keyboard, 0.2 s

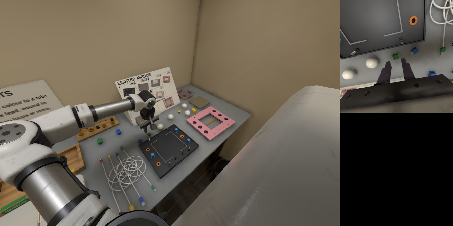R -122 501 447, -10 99 13, -77 1 -63, 29. Base. Head -38 40. Camera 573, 0 65 76, 100 0 0

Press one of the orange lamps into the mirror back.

> a51 w11
